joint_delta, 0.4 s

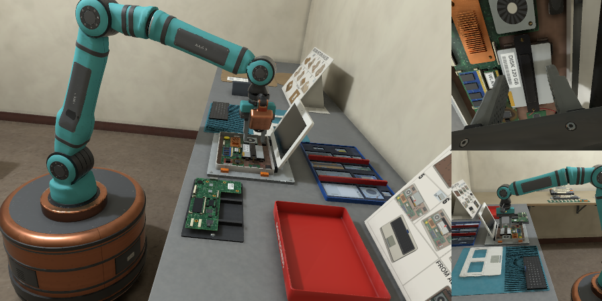R joints -58 12 93 -1 73 75, 442 613 53, 2 1 -100, 28 96 2, 47. Camera 1367 155 478, -84 33 -43, 32 94 9

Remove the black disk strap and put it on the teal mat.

R517508488506515531500
